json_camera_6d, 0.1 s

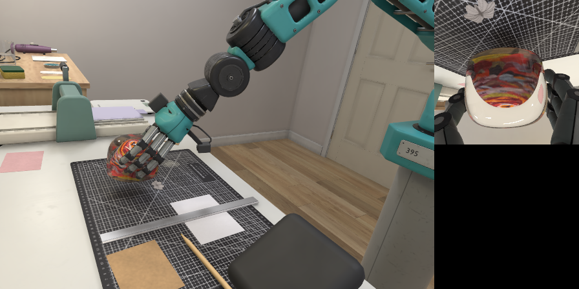R -154 18 551, -75 65 11, 20 39 -90, 87, tips 0 -52 122, 19 49 123, 0 50 124, -19 46 123. Camera 325, 12 -92 -37
{"arm": {"position": [-0.154, 0.018, 0.551], "rotation": [0.625, 0.656, 0.422, 0.200, 0.388, -0.900], "gripper": 0.087, "thumb": [0.000, -0.052, 0.122], "index": [0.019, 0.049, 0.123], "middle": [0.000, 0.050, 0.124], "ring": [-0.019, 0.046, 0.123]}}

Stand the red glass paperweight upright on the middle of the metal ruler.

{"arm": {"position": [-0.104, 0.032, 0.527], "rotation": [0.620, 0.638, 0.456, 0.253, 0.388, -0.886], "gripper": 0.073, "thumb": [0.000, -0.014, 0.119], "index": [0.019, 0.026, 0.123], "middle": [0.000, 0.031, 0.125], "ring": [-0.019, 0.025, 0.123]}}
